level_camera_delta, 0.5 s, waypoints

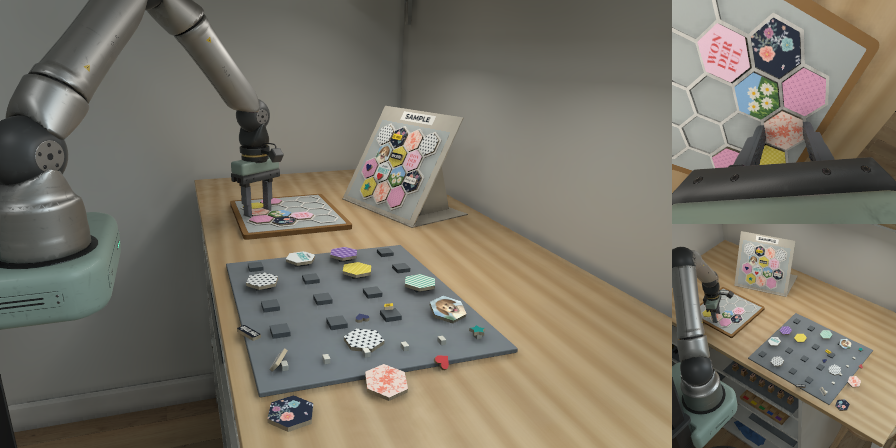R -190 383 1256, 0 100 0, -68 0 -73, 49. Camera 1230, 0 32 95, 100 0 0

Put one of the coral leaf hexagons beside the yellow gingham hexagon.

R500500500500500500515
